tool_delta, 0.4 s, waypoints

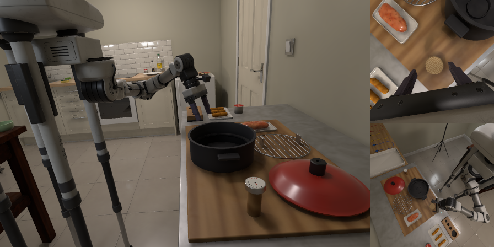R 57 261 809, 30 94 -19, -55 1 -84, 79. Camera 345, -3 34 94, 100 7 0

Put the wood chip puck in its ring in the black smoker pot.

R487504551
